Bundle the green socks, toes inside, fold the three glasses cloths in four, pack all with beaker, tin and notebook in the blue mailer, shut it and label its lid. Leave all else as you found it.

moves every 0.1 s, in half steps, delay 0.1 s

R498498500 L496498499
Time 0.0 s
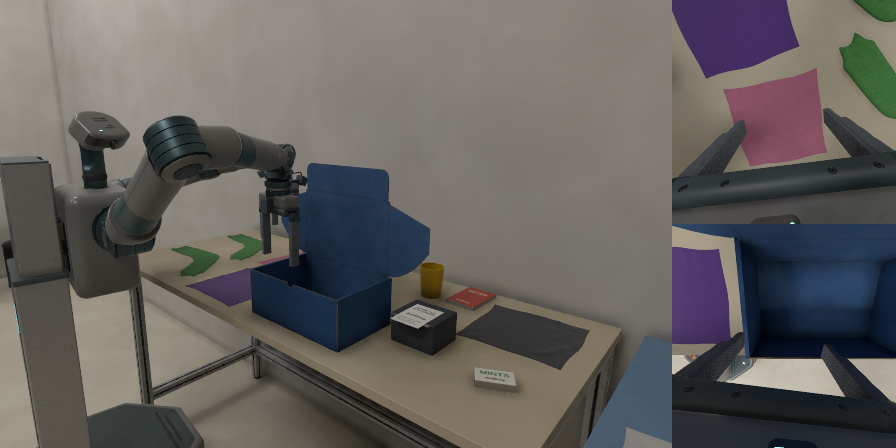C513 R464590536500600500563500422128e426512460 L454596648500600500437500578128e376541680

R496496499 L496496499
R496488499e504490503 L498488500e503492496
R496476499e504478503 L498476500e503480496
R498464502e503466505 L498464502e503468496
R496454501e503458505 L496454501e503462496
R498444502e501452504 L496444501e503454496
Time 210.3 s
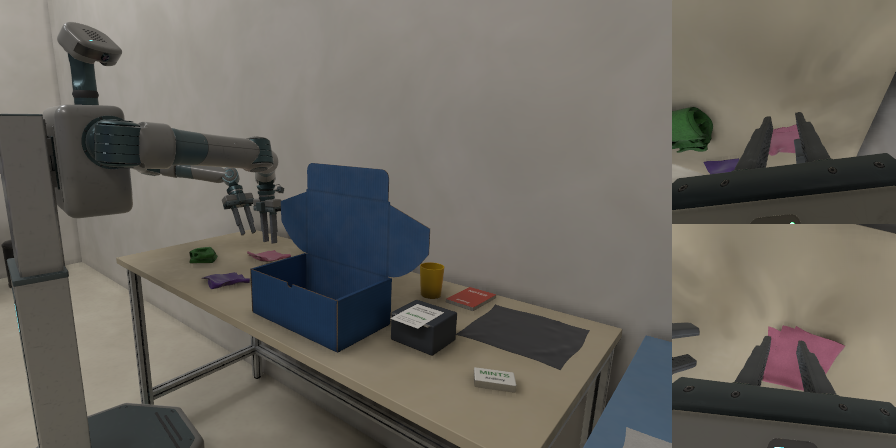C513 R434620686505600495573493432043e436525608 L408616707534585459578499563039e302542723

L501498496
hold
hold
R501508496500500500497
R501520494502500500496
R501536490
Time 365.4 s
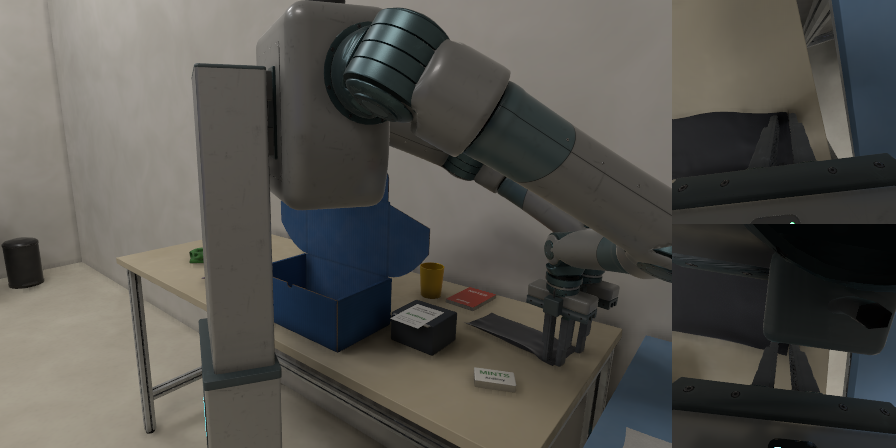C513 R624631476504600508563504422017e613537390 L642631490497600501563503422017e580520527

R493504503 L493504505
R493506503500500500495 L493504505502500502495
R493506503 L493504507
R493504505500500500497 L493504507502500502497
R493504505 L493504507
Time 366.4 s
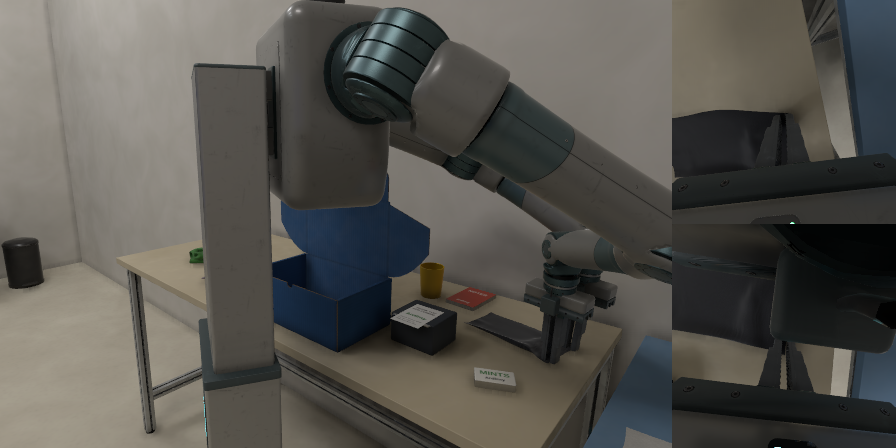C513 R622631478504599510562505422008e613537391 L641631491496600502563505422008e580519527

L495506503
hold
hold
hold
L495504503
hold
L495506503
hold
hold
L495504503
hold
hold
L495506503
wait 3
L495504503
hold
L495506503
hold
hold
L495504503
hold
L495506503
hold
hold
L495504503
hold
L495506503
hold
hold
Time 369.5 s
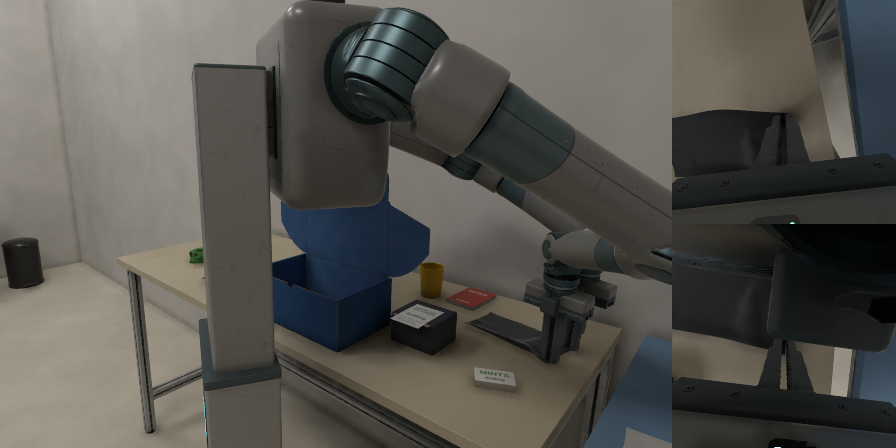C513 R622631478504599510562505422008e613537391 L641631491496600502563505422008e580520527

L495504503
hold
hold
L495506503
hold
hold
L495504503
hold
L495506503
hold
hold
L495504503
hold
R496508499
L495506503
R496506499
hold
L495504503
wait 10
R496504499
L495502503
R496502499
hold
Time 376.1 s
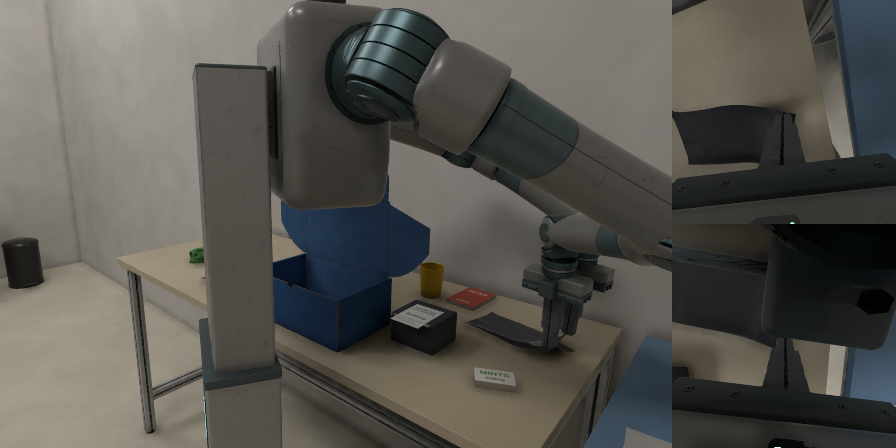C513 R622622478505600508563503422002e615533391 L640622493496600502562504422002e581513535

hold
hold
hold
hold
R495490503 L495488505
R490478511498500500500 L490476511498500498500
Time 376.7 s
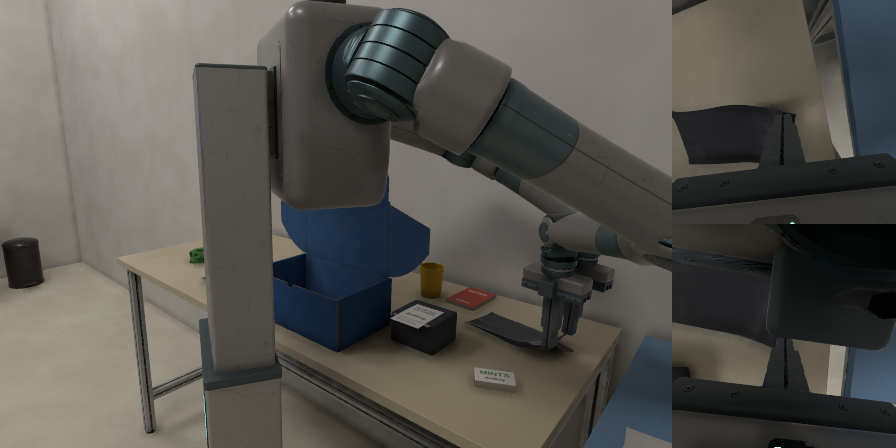C513 R621622479505600508563503422002e615533391 L640622493496600502562504422002e581513535

R485460520 L487460520
R480452527496500497500 L480452527496500497500e495460550
R474450537 L476450537
R470454542496498497500 L470454542498500498500
R467460544e506482553 L467460546
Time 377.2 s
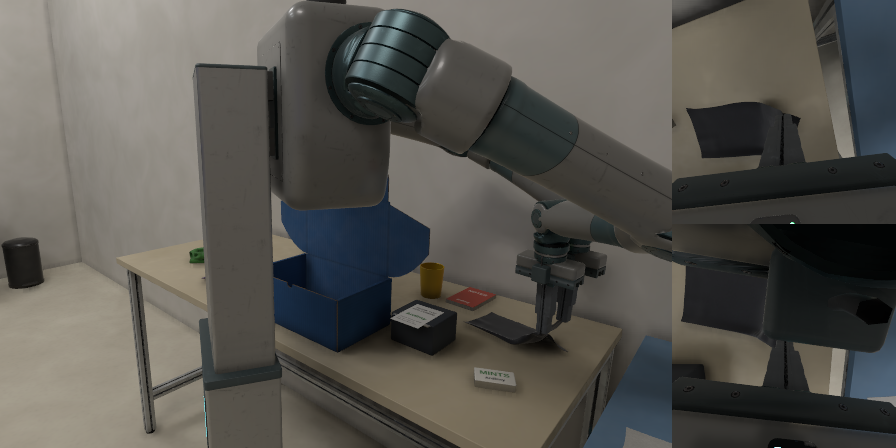C513 R618613484506600507563501422002e616530397 L636613498498600500563501422002e579504547

R467468544498500500500 L467466544498500500500
R473476534 L473474536498498500500
R480482525498500500500 L480480525
R488490514 L488488514
hold
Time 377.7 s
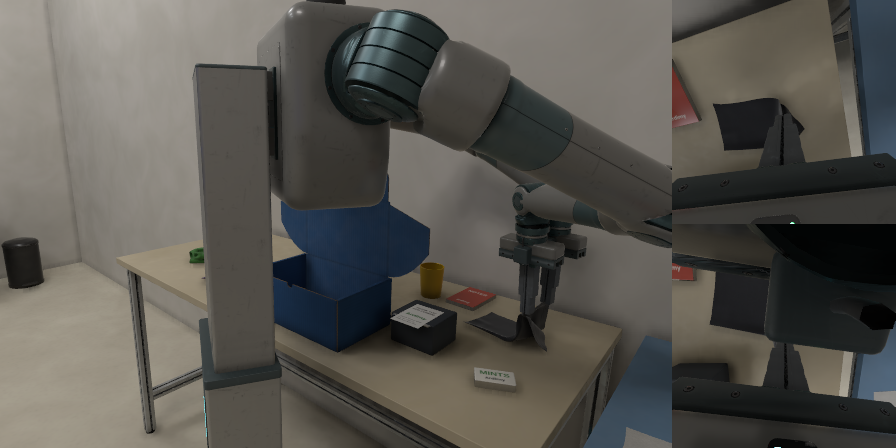C513 R612607492507600505563500422002e617528406 L631607507499600499563500422002e575499557

R498498500
hold
R498498498
hold
hold
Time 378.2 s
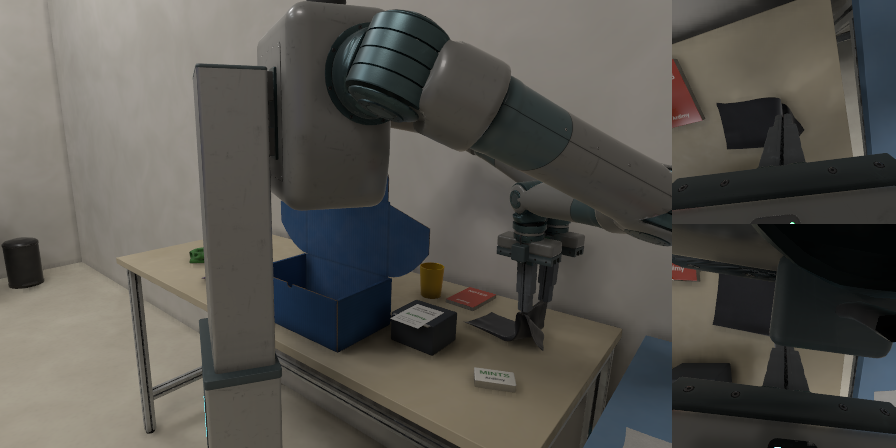C513 R612607493507600505563499422002e617528406 L630607507499600499563500422002e575499557

R499506496 L501506496
R497516492 L501514492
R498528488502500500500 L502528486498502500500
R498536484 L503536482
R503540478 L507540477
R508540475 L512540473
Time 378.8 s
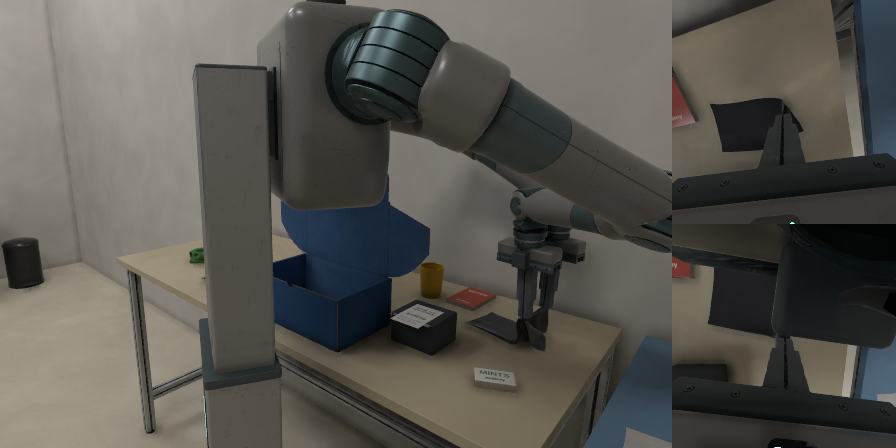C513 R612612491507600506563500422002e616531403 L631612505498600498562500422002e576504554

R510538471 L514536472e513532455
R512532471 L514532472e513528455
R512524475 L511524477
R507518483 L508516485
R503510490 L503508492
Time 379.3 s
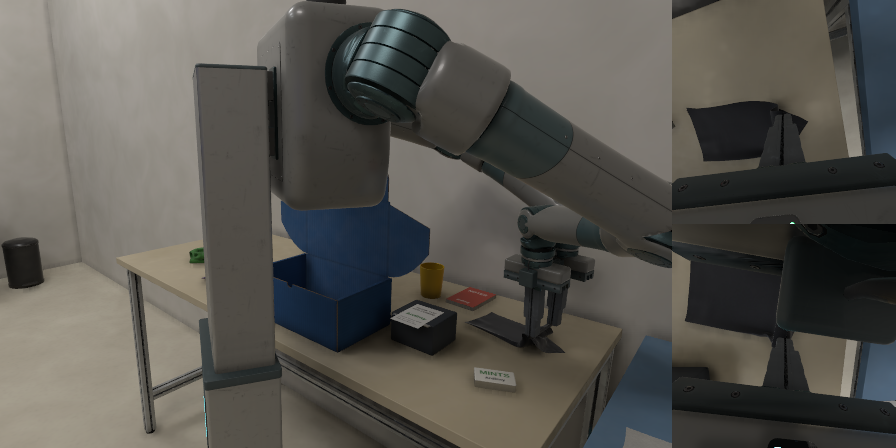C513 R615620485507600506563500422002e614534398 L634620499498600498562500422002e578510546

hold
R498498498
hold
hold
R501502496 L501502496
R503508492500502502500 L503506492502500500500
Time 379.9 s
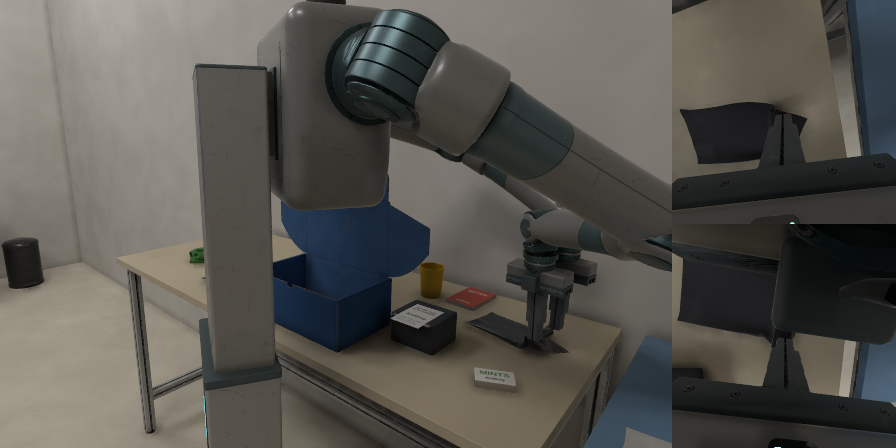C513 R616621484507600506563500422002e614534397 L635621498499600498562499422002e578510545

R506514487 L508514487504500501500
R511518481502502502500 L512518484
R513522480 L515522480504500499500
R515522478 L515522480504500499500
R515522480502500502500 L513522480504500499500
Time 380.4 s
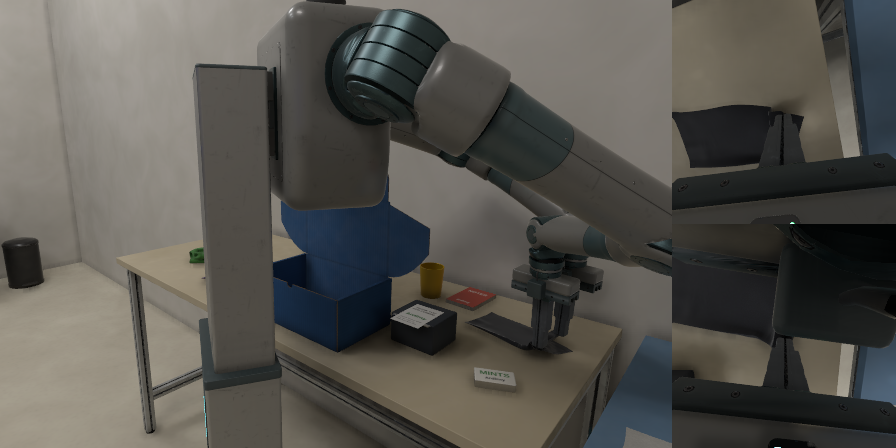C513 R618625481506600507562502422002e613536394 L637625495498600500562502422002e580515537

R515520482e498500486 L512518484504500499500
R510516487504500503500 L510514485
R507510491 L505510491
L503504494502500500500
hold
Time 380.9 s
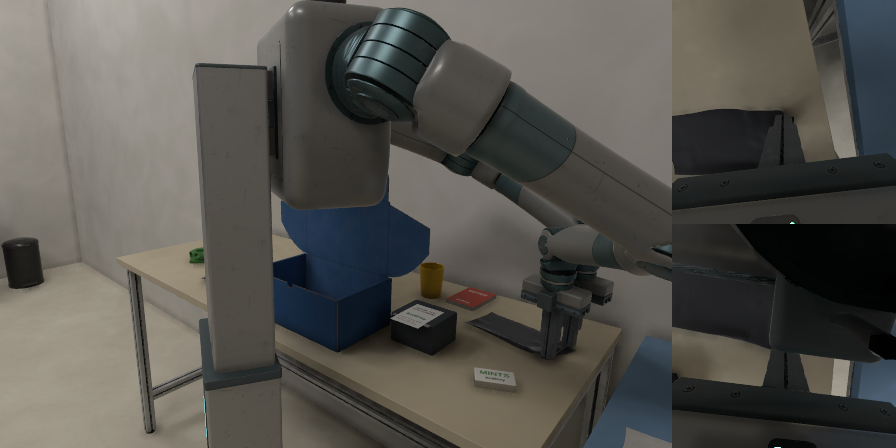C513 R621629478504600509562504422002e613536391 L640629491498600503563503422002e580518530

L498498500
hold
hold
R498500498 L498498498500500500510
R500498498500500498500 L501498496500500500521
L503496492
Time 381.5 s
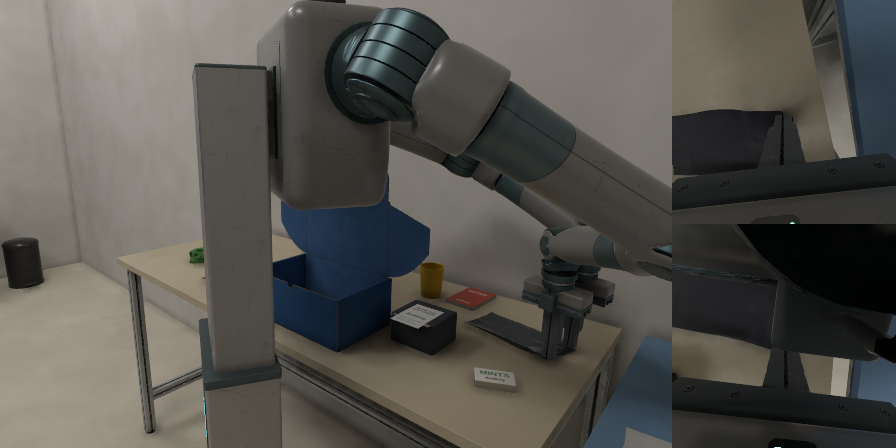C513 R622629477504600509562504422002e613536391 L640629491498600503562504422021e580518529

R500496500501498496500 L503496492498498500508
R498496500501498496500 L499498490
R498496500503500496500 L497500492500500500503
R496496499 L495500491
R496496499502500498500 L497500495
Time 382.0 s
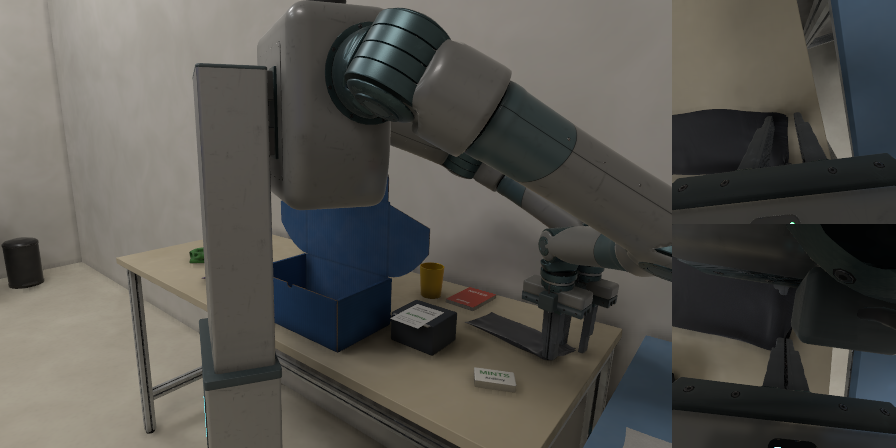C513 R622629477506599510563503422002e613536389 L641629489497600503563504422034e581519527

hold
hold
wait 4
R498496502
hold
hold
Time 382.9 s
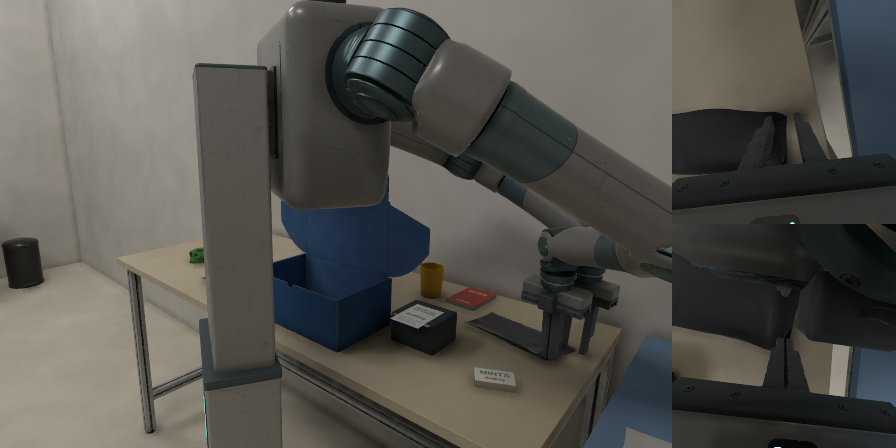C513 R622628477507599510563504422002e613536389 L641630489497600503563504422034e581519527

R498498502
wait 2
L496500501500500500496
L496504501
L493508503500500500493
L493506503
hold
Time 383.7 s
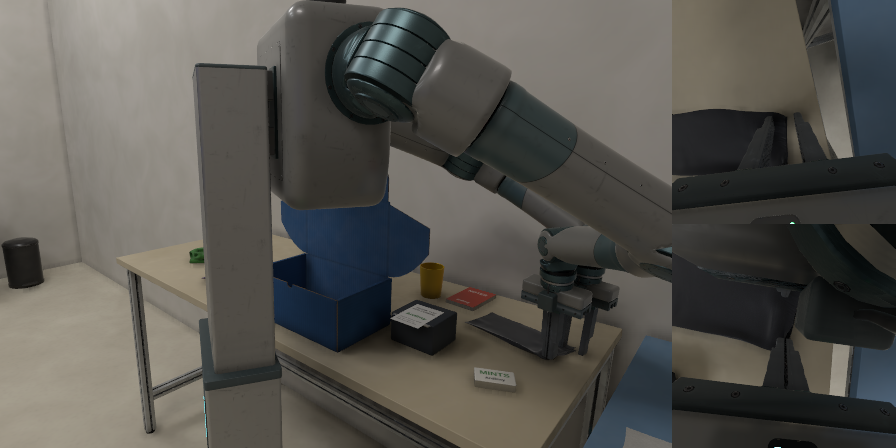C513 R622628477507599510563504422002e613536389 L641631489497600503563504422034e580520527

L495502503
hold
L496504501
hold
hold
L496506501
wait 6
L496504501
L495504503500500500497
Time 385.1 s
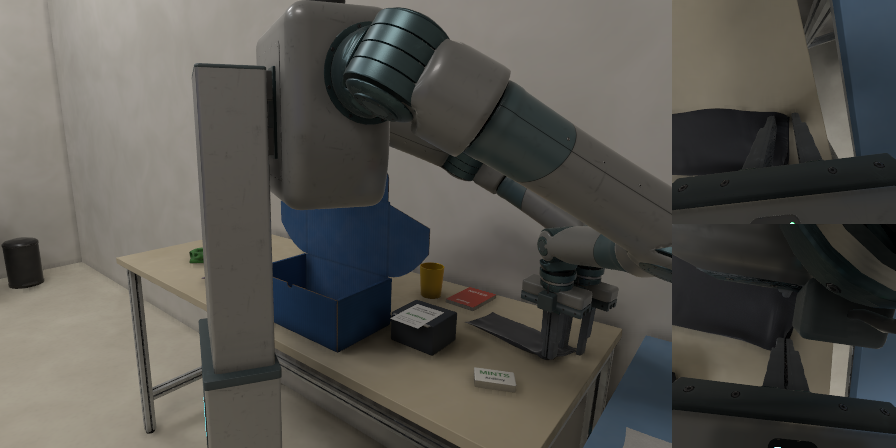C513 R622628477507599510563504422002e613536389 L641631489497600503563504422027e580520527

hold
L493506503500500500497
L493506505
L493504505502500500496
hold
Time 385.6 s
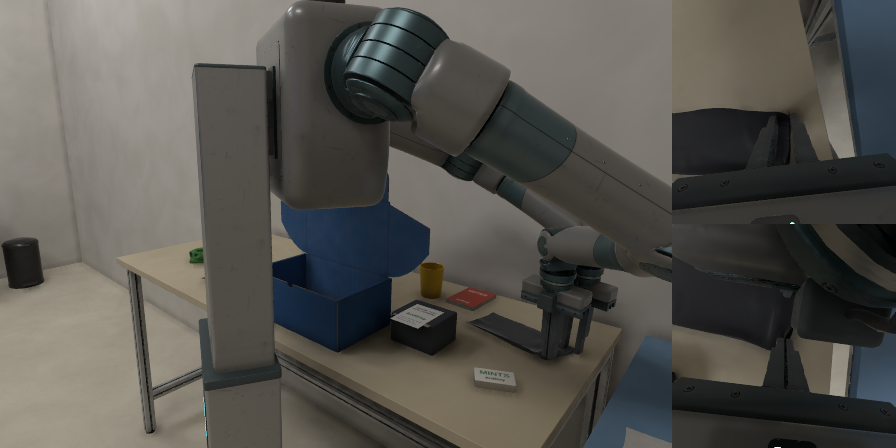C513 R622628477507599510563504422002e613536389 L640631490497600504563505422017e580520527

L493506505502500500497
L493506505502500502500
L493504505502500502497
L493504505502500502500
L493506503
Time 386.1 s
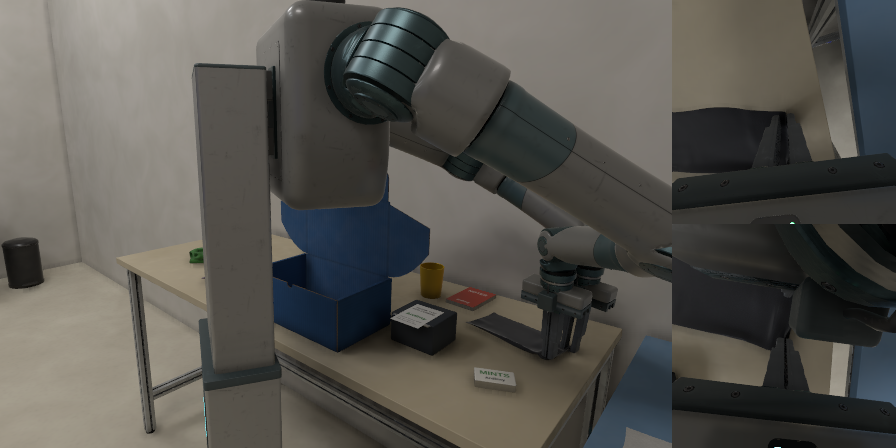C513 R622628477507599510563504422002e613536389 L640631490496600505563507422012e580520526

hold
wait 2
L493504505502500500496
L491504505502500502500
L491502507502500502500
L491502509502500502500
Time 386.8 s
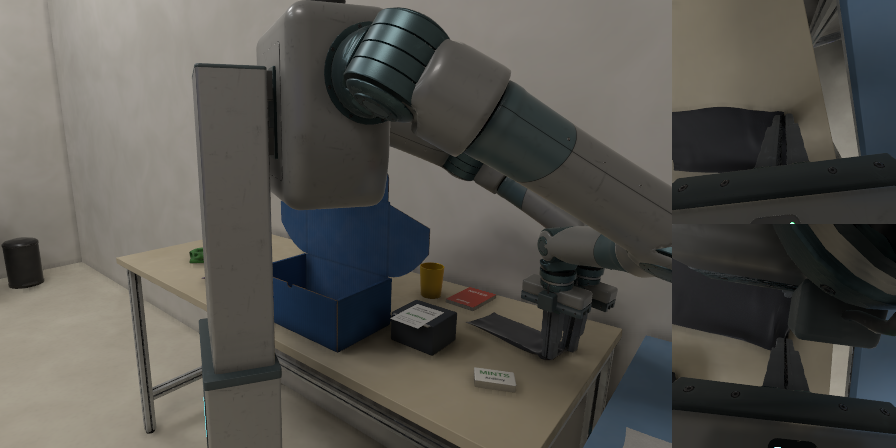C513 R622628477507599510563504422002e613536389 L639631491495600506563508423007e580520526

L491502509
hold
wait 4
L496500501
hold
L496498501
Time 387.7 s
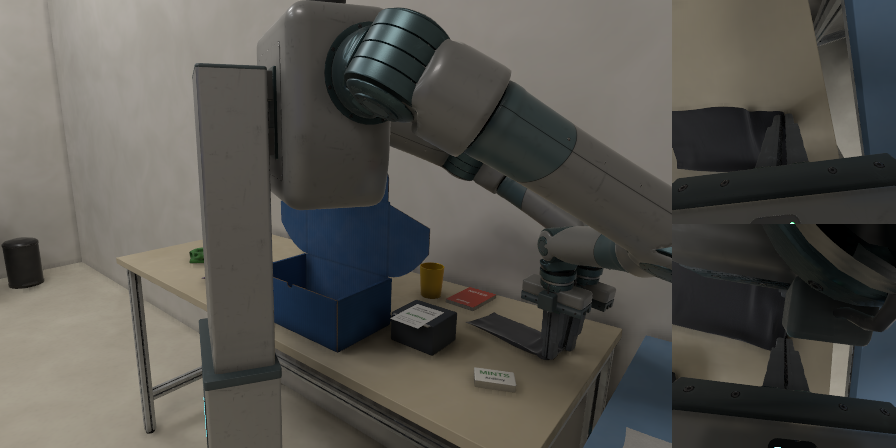C513 R622628477507599510563504422002e613536389 L639631492494600507563509423006e580520527

L496498501500500500495
hold
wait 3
R496494501 L496492501
R495486503 L495484503498500498500
R493476507 L495470505496500497500
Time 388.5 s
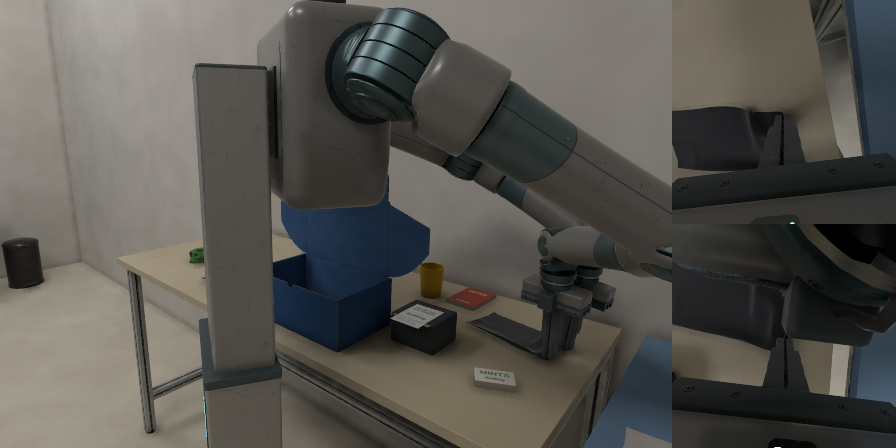C513 R621628477507599510563504422002e613536389 L638630492494600507563509423002e581519528

R493470509 L493462507494500497500
R490468511 L493456507494500497500
R490468511 L493458507494500497500
R491474509 L493466505494500499500
R493482505 L495474505
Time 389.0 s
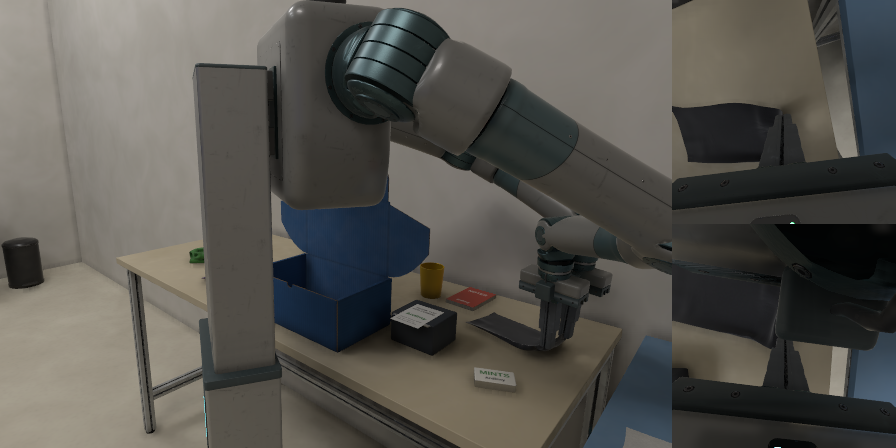C513 R620622479507599510563504422002e615534390 L638622493497600503563505422002e580513537

R495490503
hold
hold
hold
hold
R495488505 L493488507498500500500
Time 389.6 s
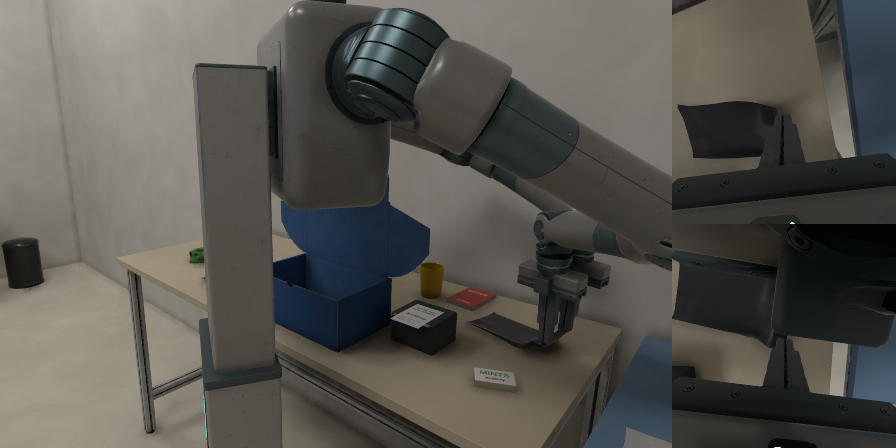C513 R620620480507599510563504422002e615533390 L637620493496600502563504422002e580512538

R490476511498500498500 L490476513
R485462522 L484460524496500497500e496470540
R480454529496500497500 L479452531
R474454541496500499500e511478550 L474454543494500499500
R469460548494500501500 L469460548
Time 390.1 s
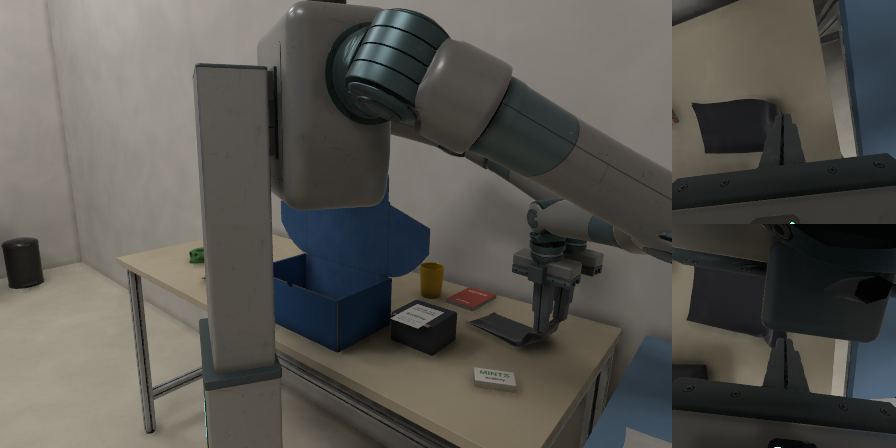C513 R617613485508599509563502422002e616531395 L634612499498600500563501422002e578505548

R468468552 L466468552493500503500
R466474552496500501500 L469472550
R474478541 L474480541
R480484527 L480486527498500502500
R488492512 L488492514
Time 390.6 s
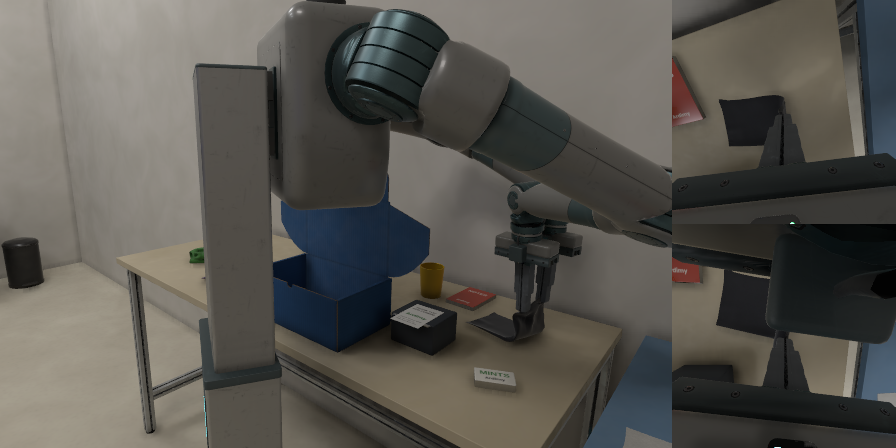C513 R611607495508600506563500422002e616529407 L628607509496600497563500422002e573501560

R493496505 L493494505
hold
hold
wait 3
R498498498 L498498498
R499498496
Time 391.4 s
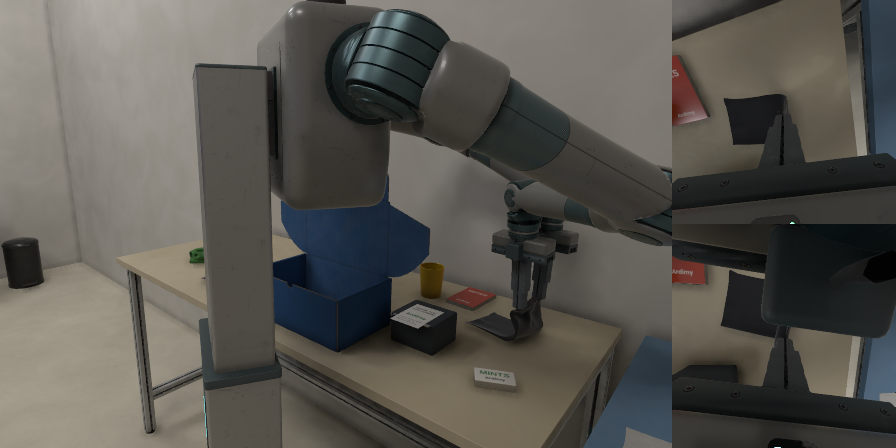C513 R610607496508600506563500422002e616529408 L628607510496600496563500422002e572501562

hold
hold
hold
R493502507498502500500 L495500505498502498500
R488504516496502499500 L490504515
R478506529492504497500 L482506528495504495500e482502530
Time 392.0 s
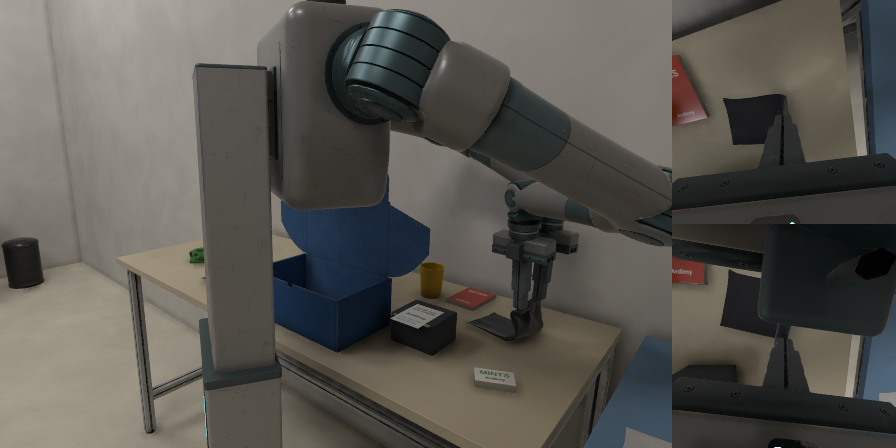C513 R610607496508600506562500422002e616529410 L628607510496600496562499422002e571501563

R472508538490504497500 L476508537493504495500
R467510546489506494500 L472510542491506495500
R467512548489506494500 L472512542489506494500
R467514546491506495500 L472516542489506494500
R470518542491504495500 L474518541491504495500
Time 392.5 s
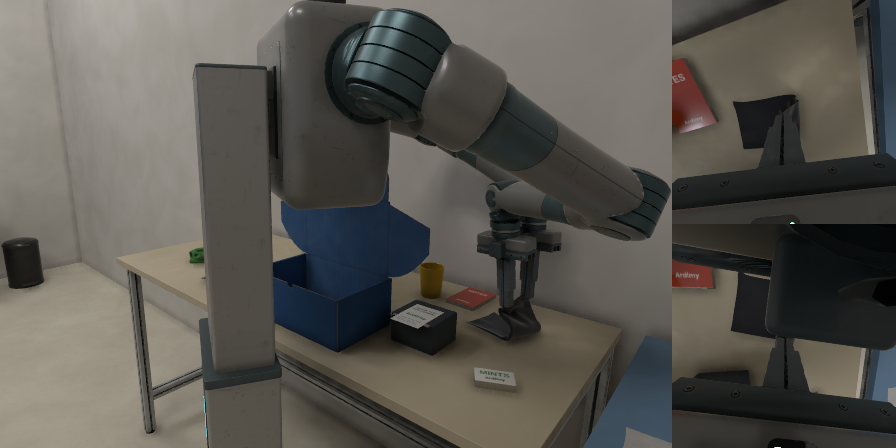C513 R604610505511599497559492420002e611531426 L623610518500599490559492420002e563502574

R472524538491504495500 L474524537491504493500
R474530537489504492500e463508573 L477528535491504493500
R475536535489504492500e459510571 L477536533489504492500
R475538535491504493500e456512568 L477538531489504492500
R477540535491504493500 L477540531491504493500
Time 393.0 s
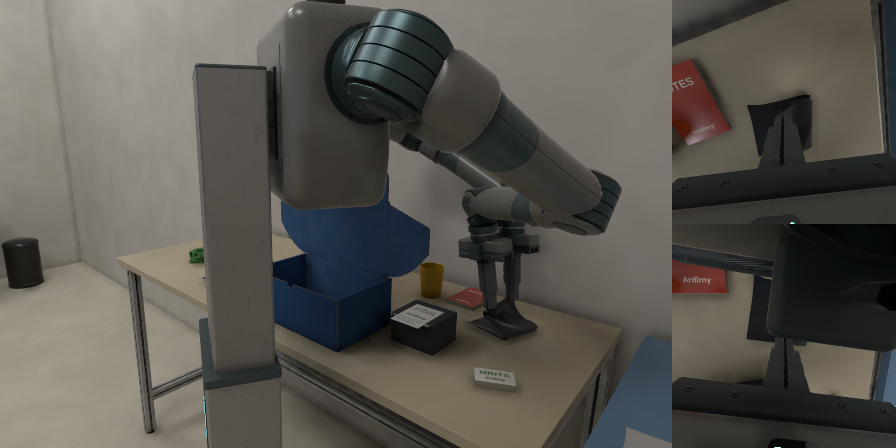C513 R598616515515598489556482419002e602533441 L617616527504598482556483419002e553508583

R477540533491504493500 L480540529491504493500
R480540529491504493500 L482540526491504493500
R480536525493502495500 L482536524491502493500e474526514
R485528518495502495500 L485530518e480520509
R488520512 L490520513496500497500
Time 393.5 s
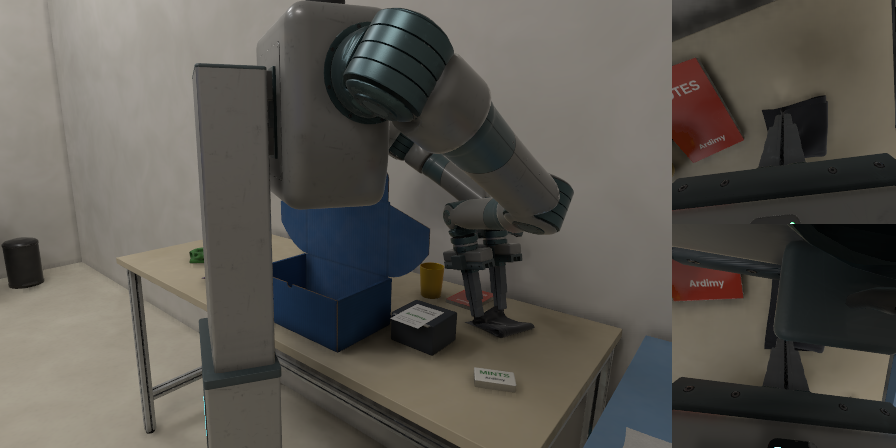C513 R594626522519596481553474419002e591537454 L613626534509596475553474419002e546513588

R493510505
hold
R498500498500500500500
L498498500
R498498498
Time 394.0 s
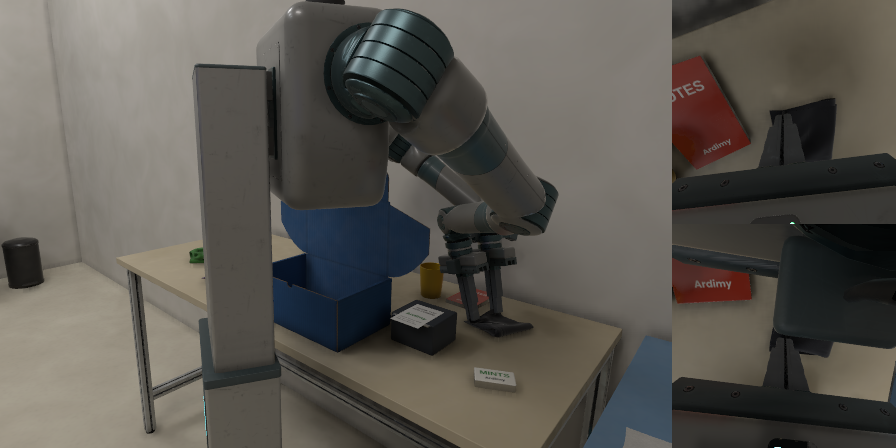C513 R593628523520596481552472419002e589537456 L612628535509596473552473419002e545515588

R498498498500500500518 L496498499500502500517
R493496503506500503500 L493496505506502503500
R490494511511500506522 L488494512509500505516
R488484512515500508500 L486484516515500508500
R488474512517500510500 L488474514517500510500
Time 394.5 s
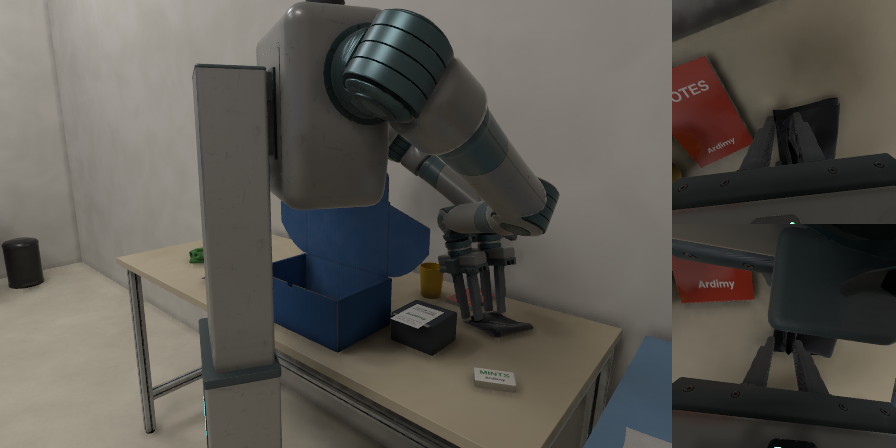C513 R592627525518597484553477418032e591538454 L611627537507597477552476418033e546513588

R491462505515500510500 L493462509517500510500
R494456499515498510503 L498456502515500510503
R499454492513498510500e538484461 L503454494515500508500
R504456484513498510500 L506456489515498508500
R507460479513498510500 L510458487515498506500e538470473
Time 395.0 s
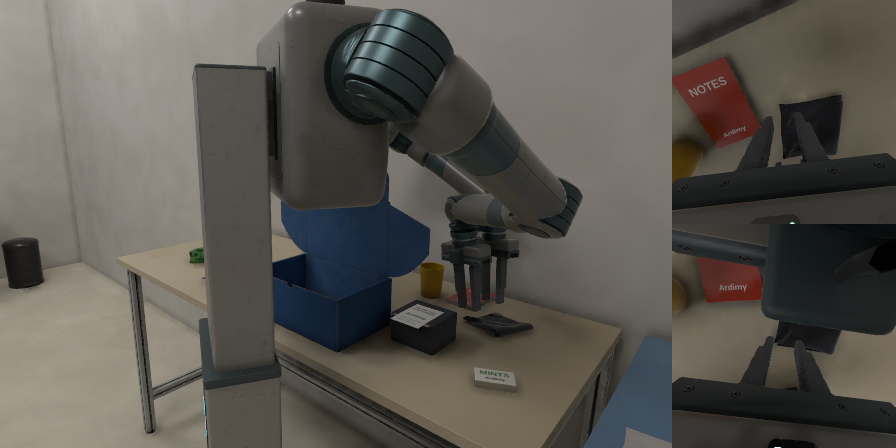C513 R591619526511599495555490417035e599535445 L610619538500599488554490416036e551505586

R507464477511498510500 L510462485513498506500e539472471
R507470483509500507500 L508470487509498505500
R504480486505500507500 L505478491507498505500
R501488492 L501488494
hold
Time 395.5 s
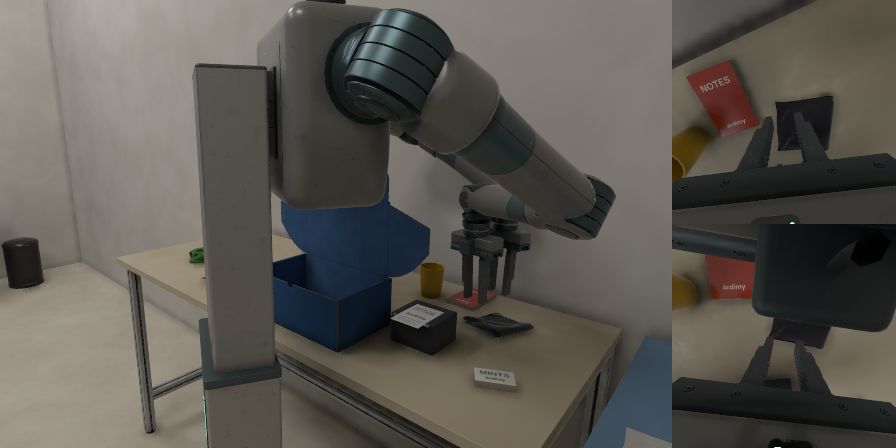C513 R592613522505600502556499417035e604534437 L613613536496600497555499417036e557501582

hold
R498498498
hold
hold
hold
hold
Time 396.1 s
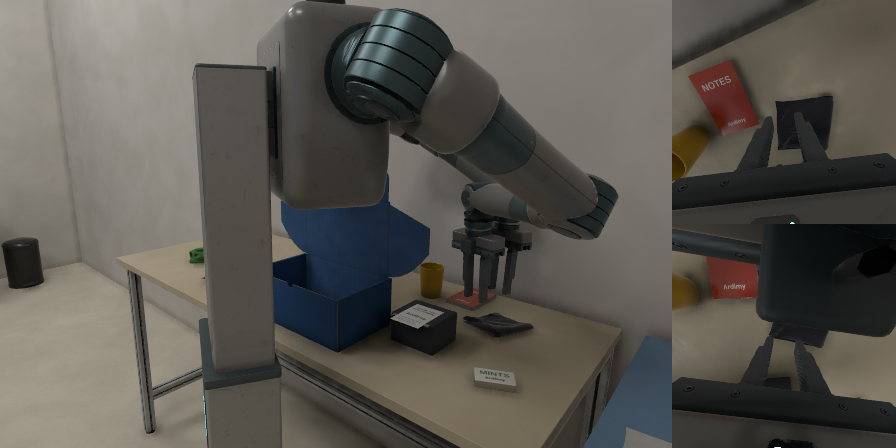C513 R592612522504600502556499417035e604534437 L613613536496600497556500417036e557501581

R499498496 L501498496
hold
hold
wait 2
R507500491 L494498511502498498509
R518500484500502502500 L488500527503496496526
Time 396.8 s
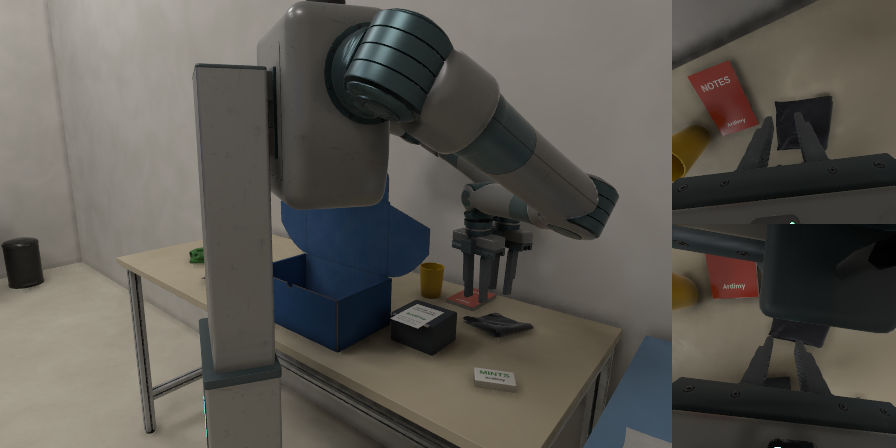C513 R593613521504600502556499417035e604534437 L613613536496600497556500417045e557501581

R532502472499504504500 L483500550505492495500
R541502466499506504500 L476502565505488493518
R548504460497506504500 L475504575507484491500
R554508459497508506500 L470506579507484491515e454496540
R564514463501510506500 L466516578507484491500e456496536
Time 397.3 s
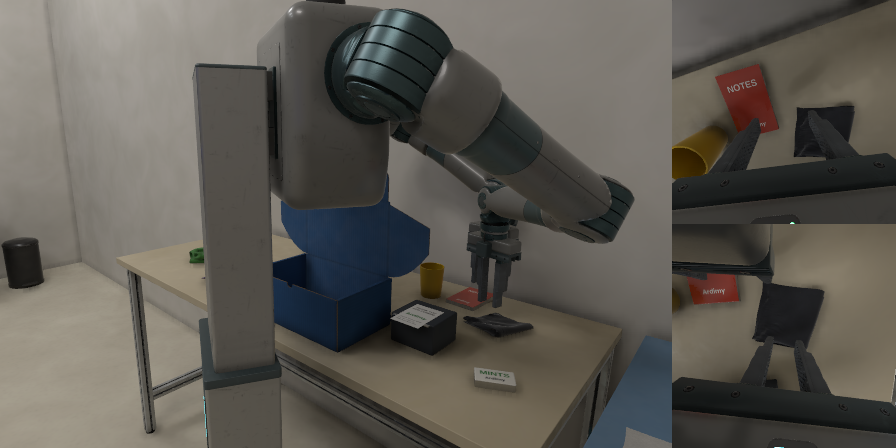C513 R602614515501600501552500415035e607534430 L608614550501600501563500422095e548500590

R571524468503512505500 L465528574507486491510e459506530
R562534477506510503500 L470542556507490493500
R548540487504510501500 L478546537505492495500
R525540494 L487544520
R513532496 L493536509502498498500
